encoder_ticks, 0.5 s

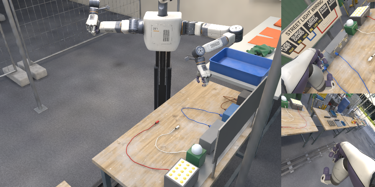R joints -51 79 106 120 99 -105 20, 318 -461 528, 0 0 -100, 100 0 0, 20, tips 17 22 106, 17 71 108, 6 44 75, -10 40 66, -22 39 59. L joints 101 64 -110 123 -129 78 -78, 521 297 271, 5 -8 -100, -83 -56 0, 20, tips 16 -23 106, 17 -71 108, 6 -44 74, -10 -40 66, -21 -39 60. Torso joints 849. Base. Camera 1994 137 1221, -81 -14 -57, -15 99 -3
1463,2946,3255,3413,3172,849,2275,20,17,22,106,17,71,108,6,44,75,-10,40,66,-22,39,59,3195,2780,802,3448,576,2941,1158,20,16,-23,106,17,-71,108,6,-44,74,-10,-40,66,-21,-39,60,849,0,0,2048

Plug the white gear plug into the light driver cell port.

1463,2946,3256,3414,3172,849,2276,20,17,22,106,17,71,108,6,44,75,-10,41,66,-22,39,59,3195,2781,802,3448,577,2940,1157,20,16,-22,106,17,-71,108,6,-44,74,-10,-40,66,-21,-39,59,849,0,0,2171
